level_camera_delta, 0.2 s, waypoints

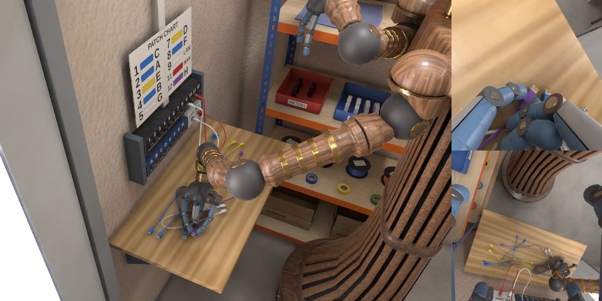R 384 662 1340, 13 97 -21, -71 -5 -70, 195, tips 0 -110 179, 109 0 179, 0 109 179, -109 0 179. L -48 1229 953, -13 82 -56, -18 -58 -80, 0, tips 0 -21 146, 14 1 181, 0 25 104, -14 1 182. Base. Camera 1254, 3 66 75, 100 -5 0

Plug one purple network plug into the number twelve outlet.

R500500500t500500500i500500500m500500500r500500500 L500499499500500500500t500495495i485498491m500500506r515499492 B500500500
